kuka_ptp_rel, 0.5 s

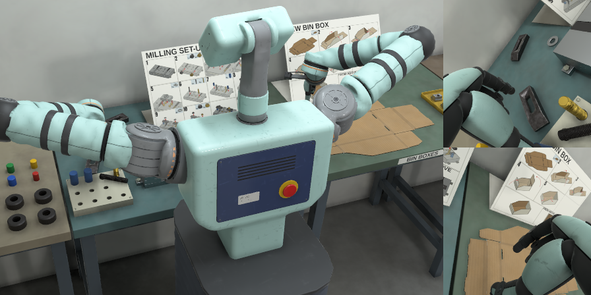R joints 118 97 -130 130 -149 74 -98, 420 -390 200, 0 0 -100, 81 -58 0, 29, tips 13 11 104, 13 68 105, 5 36 62. L joints 81 87 -97 127 57 -50 85, 444 279 138, 0 0 -100, -99 17 0, 61, tips 13 11 103, 13 -89 104, 5 -37 62. Torso joints 290. Base. Camera -892 449 1135, 74 -31 -60, -36 -93 4

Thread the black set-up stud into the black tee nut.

R: GRIP(29.1)
L: PTP_REL {A1 -1.33, A2 -1.76, A3 0.39, A4 3.81, A5 -7.11, A6 -6.82, A7 3.36}
L: GRIP(60.9)
